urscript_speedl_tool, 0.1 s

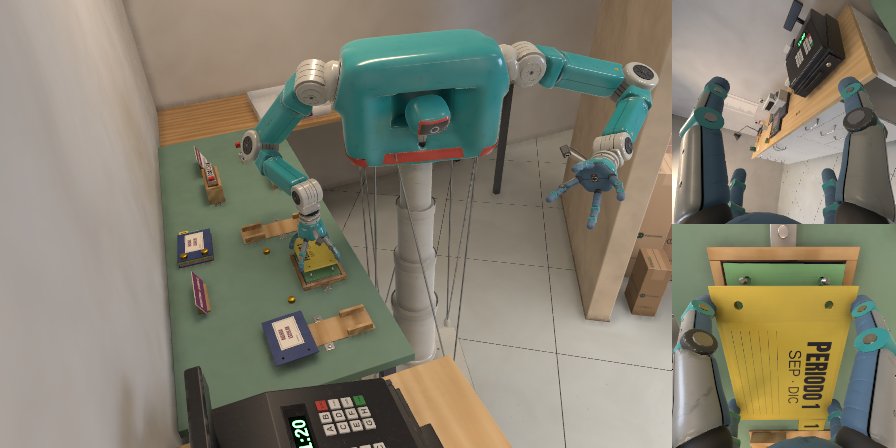R -142 918 1158, -1 100 1, -89 -1 45, 126, tips 0 -79 119, 80 0 119, 0 80 118, -80 0 118. L 490 610 903, -61 11 -78, -71 36 61, 126, tips 0 73 123, 73 0 123, 0 -73 123, -73 0 123. Base. Camera 964, -5 57 82, 100 8 0

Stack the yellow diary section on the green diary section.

speedl(in_tool([0.012, -0.003, 0.002, 0.00, 0.00, 0.00]), a=5) # right
rq_move(0) # right
set_thumb([0.000, 0.000, 0.000]) # right
set_index([0.000, 0.000, 0.000]) # right
set_middle([0.000, 0.000, 0.000]) # right
set_ring([0.000, 0.000, 0.000]) # right
speedl(in_tool([0.000, 0.000, 0.000, 0.00, 0.00, 0.00]), a=5) # left
rq_move(0) # left
set_thumb([0.000, 0.000, 0.000]) # left
set_index([0.000, 0.000, 0.000]) # left
set_middle([0.000, 0.000, 0.000]) # left
set_ring([0.000, 0.000, 0.000]) # left
set_base([0.000, 0.000, 0.00])
